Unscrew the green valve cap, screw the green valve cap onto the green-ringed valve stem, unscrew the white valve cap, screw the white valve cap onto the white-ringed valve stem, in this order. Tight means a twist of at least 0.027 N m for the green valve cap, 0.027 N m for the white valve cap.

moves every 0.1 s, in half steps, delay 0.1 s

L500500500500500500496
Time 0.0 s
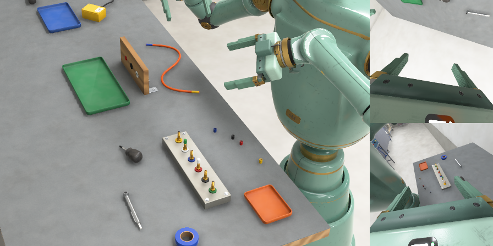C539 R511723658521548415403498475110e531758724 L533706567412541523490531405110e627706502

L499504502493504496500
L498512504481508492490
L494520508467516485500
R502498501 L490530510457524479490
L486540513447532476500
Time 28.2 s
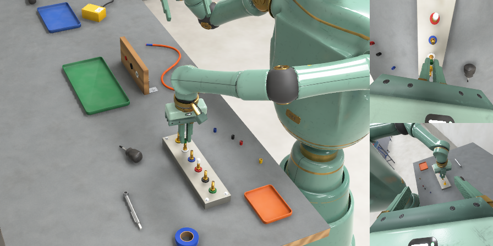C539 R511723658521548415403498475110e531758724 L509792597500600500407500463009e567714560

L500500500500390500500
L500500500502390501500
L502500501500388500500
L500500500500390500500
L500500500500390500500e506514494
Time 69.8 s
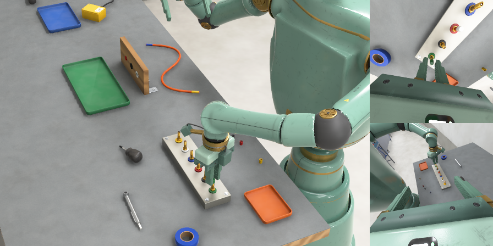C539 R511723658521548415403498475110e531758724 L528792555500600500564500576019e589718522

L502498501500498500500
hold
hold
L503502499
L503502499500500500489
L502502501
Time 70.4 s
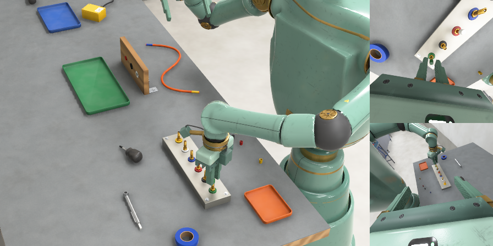C539 R511723658521548415403498475110e531758724 L528792555500600500560500580019e589718521

hold
hold
L502500501500508500500
L502500501500546500500
L502500501500588500500
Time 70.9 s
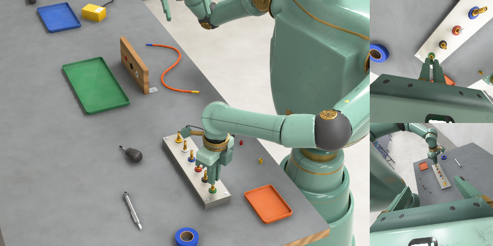C539 R511723658521548415403498475110e531758724 L528792555500600499562500579009e589718521

L502500501500608500500
L502500501500610500500
L502500501500610500500
L502500501500612500500
L502500501500612500500
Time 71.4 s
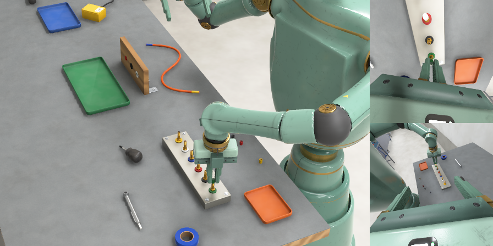C539 R511723658521548415403499475110e531759724 L528792555500600500600500497009e588714522

L502500501500610500500
L502500501500610500500
L502500501500612500500
L502500501499612502500
L502500501499612502500
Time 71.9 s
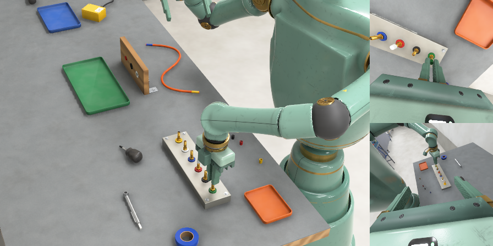C539 R511723658521548415403499475110e531759724 L528792555500600500547500412009e587711523

L502500501500612500500
L502500501500610500500
L504500502500610500500
L502500501500610500500
L502500501500610500500
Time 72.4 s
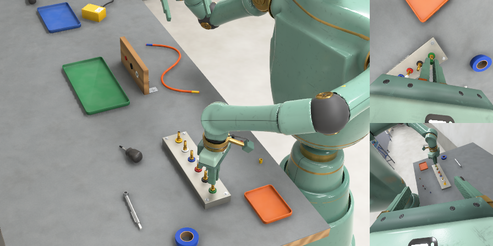C539 R511723658521548415403499475110e531759724 L528792555500600500447500415009e587708524

L502500501500612500500
L502500501500612500500
L502500501500610500500
L502500501500610500500
L502500501500610500500
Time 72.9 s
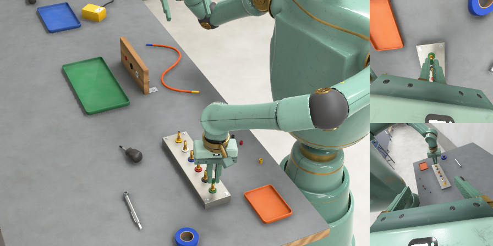C539 R511723658521548415403498475110e531758724 L528792555501600500400501503009e586705525

L504500502499612502500
L504500502500612500500
L504500502500610500500
L504502502500604500500
L504500502500580500500
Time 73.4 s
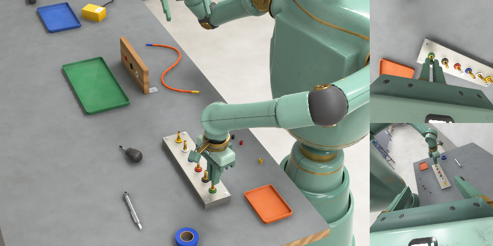C539 R511723657521548415403499475110e531758724 L528792555500600500452500588009e585704526

L502500501498548499500
L502500501500522500500
hold
L502500501501500498500
hold
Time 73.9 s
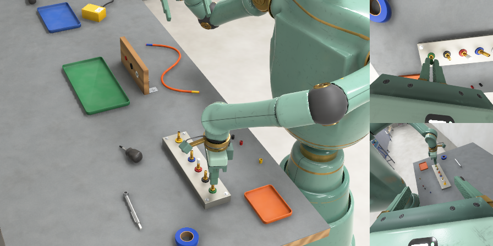C539 R511723658521548415403499475110e531758724 L528792555500600500493500600009e585703526

hold
L502500501500500500510
hold
L502500501
hold
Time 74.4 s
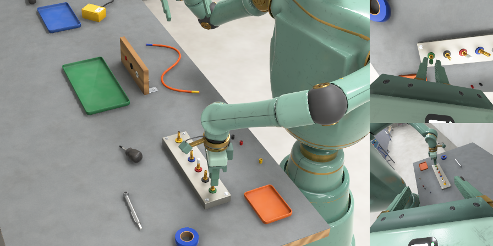C539 R511723658521548415403498475110e531759724 L529792555501600500493500600019e585703526

L500500500500492500500
L500498500500454500500
L500498500500412500500
L501500498500392500500
L501500498500390500500
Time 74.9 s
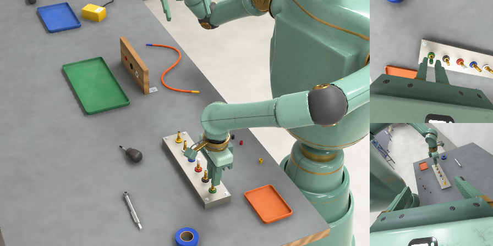C539 R511723658521548415403498475110e531758724 L528792555501600500451500587019e585704526

L500500500500388500500
L500500500500388500500
L500498500500388500500e500500500
L500498500500390500500
L502498501500390500500
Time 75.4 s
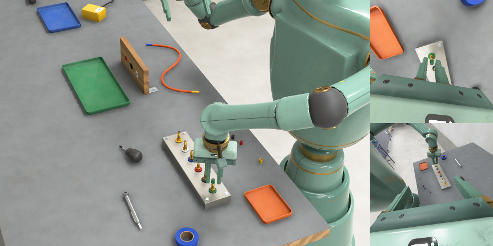C539 R511723658521548415403498475110e531758724 L528792555501600500400501501019e585705525

L502500501500388500500
L500500500500388500500
L500500500500390500500
L502498501500390500500
L502498501500388500500
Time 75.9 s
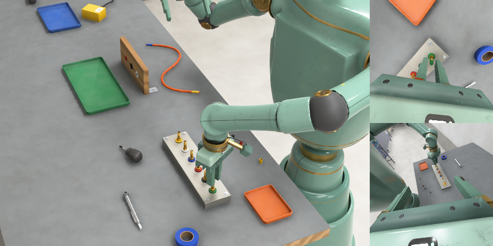C539 R511723658521548415403499475110e531758724 L528792555501600500449501414019e586707524

L500500500500388500500
L500500500500390500500
L500500500500390500500
L502500501500388500500
L502500501500388500500
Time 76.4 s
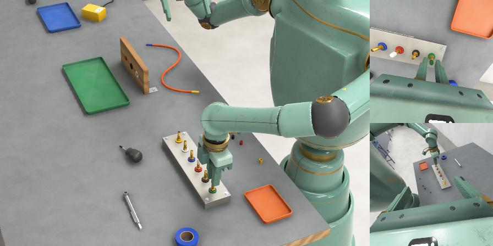C539 R511723658521548415403499475110e531758724 L528792555500600501549500413019e587710523

L502500501500390500500
L500498500500390500500
L500498500500388500500
L501500498500388500500
L501500498500390500500
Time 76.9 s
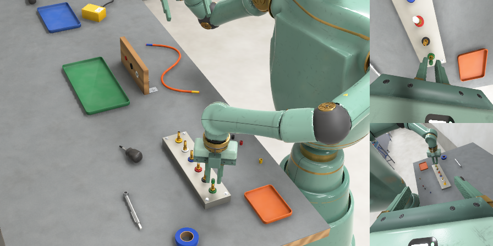C539 R511723658521548415403498475110e531758724 L528792555500600500600500499019e588714522

L502500501501390498500
L501498503501394498500
L500500500500420500500
L501500498500450500500
L502500501500478500500
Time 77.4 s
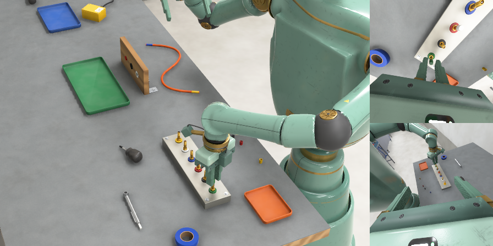C539 R511723658521548415403498475110e531758724 L528792555500600500565500576019e589718521

L502500501500494500500
hold
hold
L500498500500500500489
Le496492503
hold
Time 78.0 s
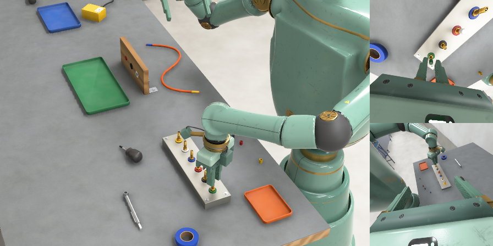C539 R511723658521548415403498475110e531758724 L528792555500600500560500580017e589719521

L502500501
L502500501500526500500
L502500501500570500497
L502500501500600500506
L502500501500610500500
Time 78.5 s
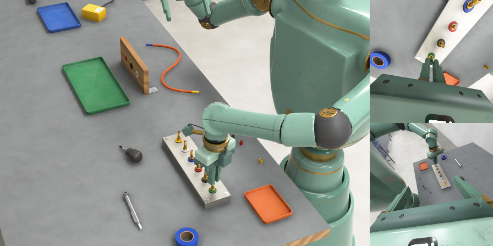C539 R511723657521548415403499475110e531758724 L528792555500600500577500564009e589717522

L501500503499612502500
L501500503499610502500
L501500503500610500500
L502500501500612500500
L502500501500612500500
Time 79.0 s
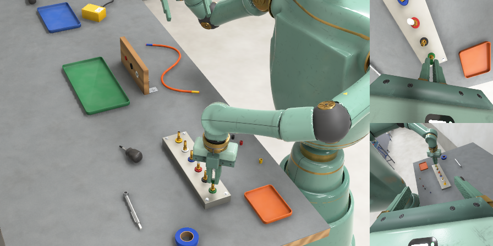C539 R511723657521548415403499475110e531758724 L528792555500600500594500466009e588713523

L502500501500610500500
L502500501500610500500
L502500501500610500500
L502500501500612500500
L504500502500612500500
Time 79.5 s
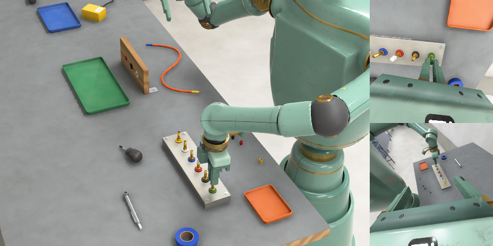C539 R511723658521548415403499475110e531758724 L528792555500600500518500402009e587709524

L504500502500610500500
L502500501500610500500
L502500501500612500500
L502500501500612500500
L502500501500610500500
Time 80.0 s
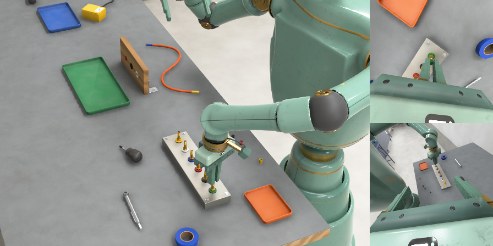C539 R511723658521548415403498475110e531758724 L528792555500600500424500436009e586707525

L502500501500612500500
L503500499500612500500
L503500499500610500500
L503500499498610499500
L502500501498610499500
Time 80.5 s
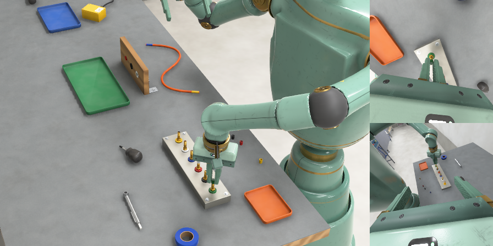C539 R511723658521548415403499475110e531758724 L528792555500600500406500534009e586705525

L502500501498610499500
L502500501500612500500
L502500501500594500500
L502500501500564500500
L502500501500536500500
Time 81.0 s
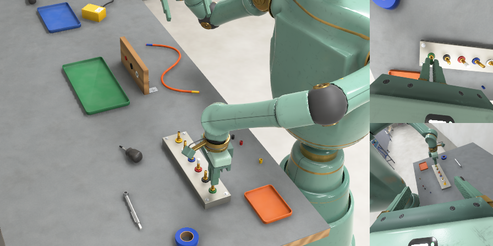C539 R511723657521548415403499475110e531758724 L528792555500600500477500597009e585703526

hold
hold
hold
L502500501500500500510
hold
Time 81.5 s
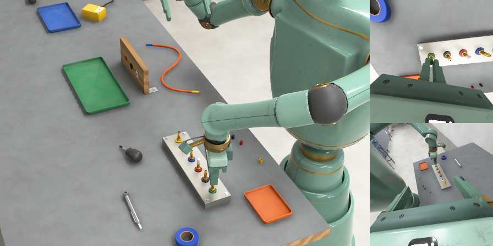C539 R511723658521548415403499475110e531758724 L528792555500600500493500600009e585703526

hold
hold
L500498500500476500500
L500498500501430498500
L500500500501400498500
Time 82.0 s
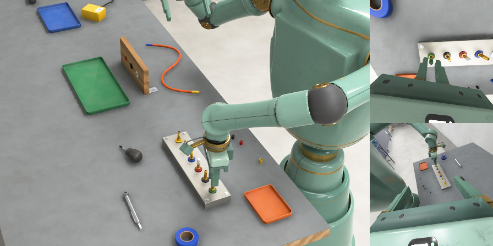C539 R511723658521548415403498475110e531758724 L528792555500600500479500598019e585703526

L501500498500390500500
L501500498500388500500
L500498500500390500500
L500498500500390500500
L500500500500388500500
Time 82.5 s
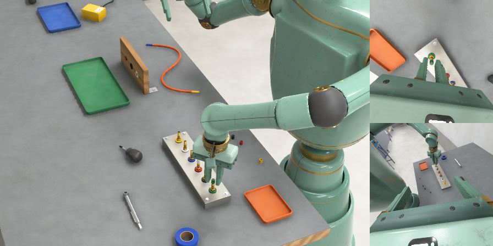C539 R511723658521548415403498475110e531758724 L528792555501600500405501532019e585705526

L502500501500388500500
L502500501500390500500
L502500501500390500500
L500498500500390500500e501502498
L500498500500390500500
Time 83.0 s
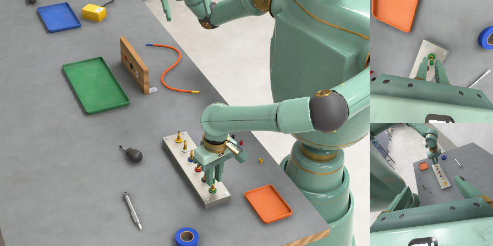C539 R511723658521548415403498475110e531758724 L528793555501600500425501434019e586707525

L500498500500388500500
L500500500500388500500
L500500500500388500500
L502500501500390500500
L502500501500390500500
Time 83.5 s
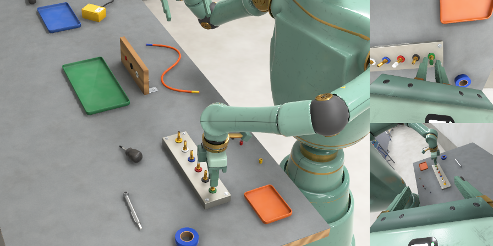C539 R511723658521548415403498475110e531758724 L528793555501600500520500402019e587709524

L500498500500390500500
L500498500500388500500
L502500501500388500500
L502500501500390500500
L500500500500390500500
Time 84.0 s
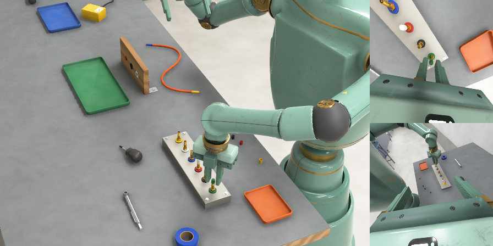C539 R511723658521548415403498475110e531758724 L528792555500600500595500468019e588712522

L500500500501388498500
L500500500500388500500
L503500499500390500500
L502498501500408500500
L502500501501436498500e499504502
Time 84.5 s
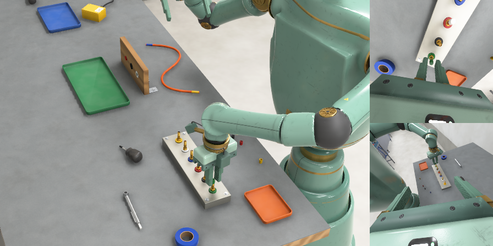C539 R511723658521548415403498475110e531758724 L528792555500600500577500564019e589717522

L500500500500464500500
hold
hold
hold
L502498501500500500489
hold
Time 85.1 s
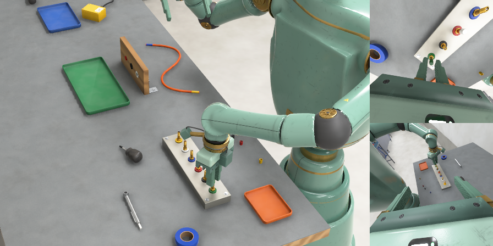C539 R511723658521548415403499475110e531758724 L528793555500600500560500580019e589718522

hold
hold
L500500500500526500497
L500500500500570500506
L500500500500600500500
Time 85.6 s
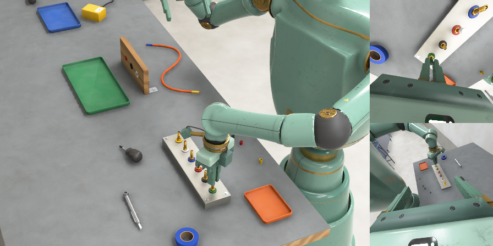C539 R511723658521548415403498475110e531758724 L528793555500600500566500575009e589717522

L500500500500610500500
L500500500499610502500
L500500500499612502500
L500500500499612502500
L502500501500610500500
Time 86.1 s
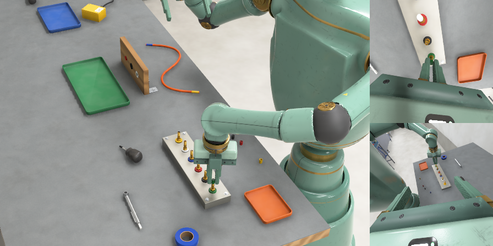C539 R511723658521548415403498475110e531758724 L528793555500600500599500486009e588713522

L502500501499610502500
L502500501499612502500
L502500501500612500500
L502500501498610499500
L502500501500610500500
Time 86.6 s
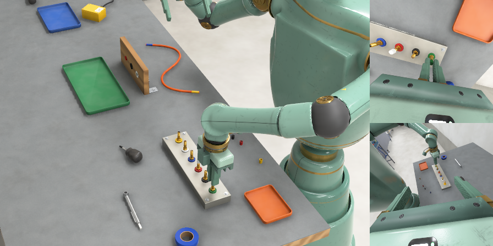C539 R511723658521548415403499475110e531758724 L528793555500600500537500407009e587710523

L500500500500610500500
L502500501500612500500
L502500501500612500500
L502500501500610500500
L500500500500610500500
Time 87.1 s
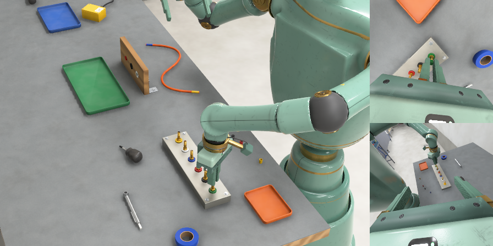C539 R511723658521548415403498475110e531758724 L528793555501600500438500421009e586707525

L500500500500612500500
L500500500500612500500
L502500501500610500500
L502500501500610500500
L502500501500612500500
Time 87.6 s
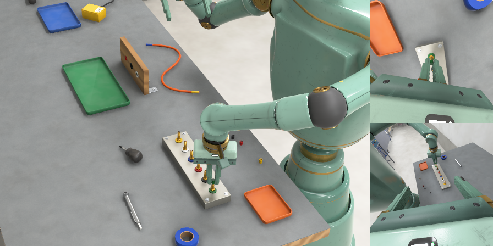C539 R511723658521548415403498475110e531758724 L528793555501600500401501514009e585705526

L500500500500612500500
L500500500500610500500
L500500500500610500500
L500500500500594500500
L500500500500566500500
